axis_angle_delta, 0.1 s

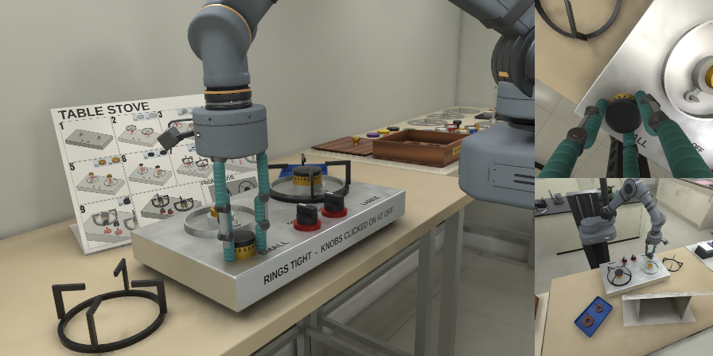R 372 403 86, 0 0 -100, 98 -17 0, 47. Camera -94 811 356, 68 -69 -27, -72 -69 -5

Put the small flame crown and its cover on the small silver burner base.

position: 0.0 0.0 0.0; rotation: 0.00 0.00 1.00 0.5; gripper: 3.7
